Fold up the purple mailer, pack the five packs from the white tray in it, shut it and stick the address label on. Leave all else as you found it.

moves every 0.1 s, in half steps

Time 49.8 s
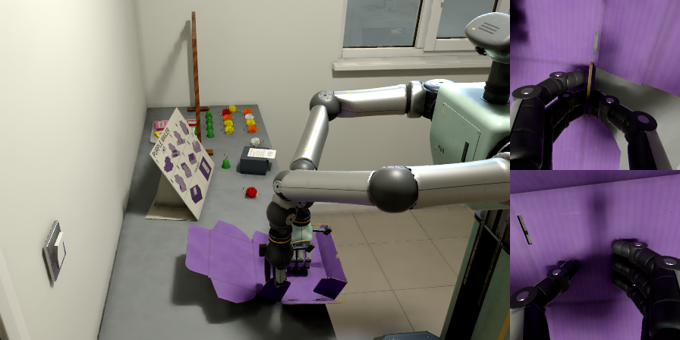C530 R537744539500600500507500400040t500470645i523527647m500528647r477527647e558640602 L520730499498600500511500401000t500502643i523480646m500487646r477480646e575629457

L549506512501486508500
L549510512501484508500
Rt500502501 L547516512501480508500
Rr500502501e501512492 L540522515501476508500e506514483
L534526516503472504500e503518492
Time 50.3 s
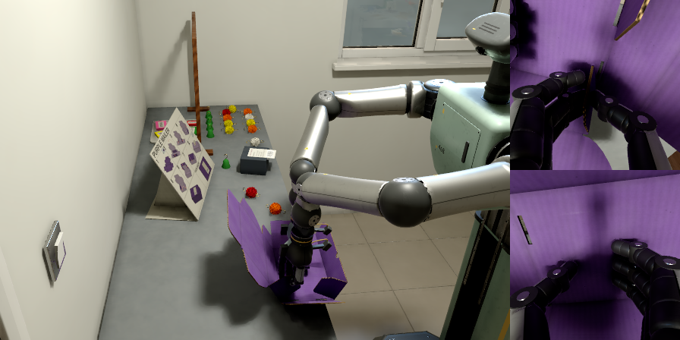C530 R537744539500600500507500400039t500471645i523527647m500528647r477527647e558640602 L530732502489599500528503404000t500501642i523480646m500486646r477480646e578630448

Rt500502500 L528528516504470502500
Ri500503501 L517530510502478498500
L507532505500488496500
Rm500498501 L500534502500492498500
L496536500500494498500
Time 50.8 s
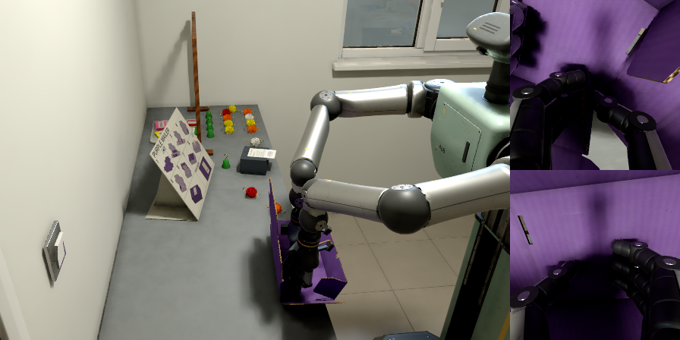C530 R537744539499600500507500400039t500471645i523527647m500528647r477527647e558640601 L534737505489599500544505410000t500500641i523480646m500485646r477480646e578635449

Ri500503501 L493536495
L493534495498496498500
L495526495
Rm500498500
Rr500502500 L497518496
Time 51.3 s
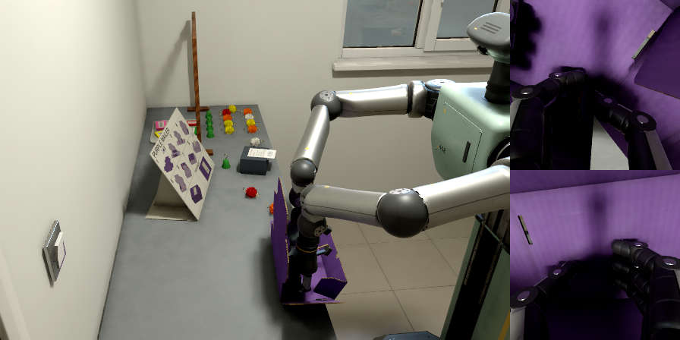C530 R537744539499600500507500400039t500471645i523527647m500528647r477527647e558640601 L534742505488599500546506411000t500499641i523479647m500484646r477481646e578638450

Rm500497500
Ri500503500
L497520496
L497524496
L497524496
